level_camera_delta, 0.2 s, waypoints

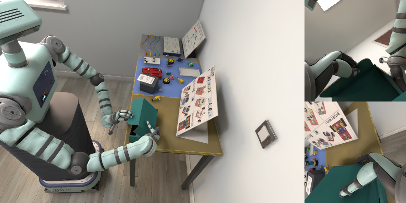R 74 786 518, -18 18 97, 61 79 -4, 81, tips 13 -11 103, 18 89 104, 3 91 105. L -43 739 537, 94 -17 -29, 17 99 -2, 0, tips 13 -41 102, 17 -51 104, 4 -51 105. Base. Camera 1691, 7 74 67, 100 -9 0

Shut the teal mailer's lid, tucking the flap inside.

R499500501500500501492t501501500i500499501m497487502 L503501500500500501500t501487493i500513496m500510496 B500500500
